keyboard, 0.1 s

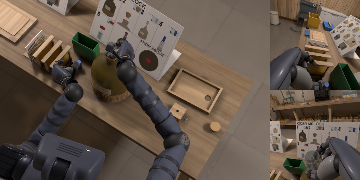R -50 1404 880, -58 70 42, 58 0 81, 21, tips 18 22 124, 15 70 125, 6 45 62, -10 43 56, -22 42 51. L -238 1540 889, 25 62 75, 95 0 -32, 26, tips 15 -18 124, 15 -75 125, 6 -43 74, -10 -40 66, -21 -39 60. Camera 1709, 3 89 45, 100 -3 0

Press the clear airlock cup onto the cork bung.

R> r1 x15 index 0 1 0 middle 0 0 1 ring 0 0 1 little 0 -1 2
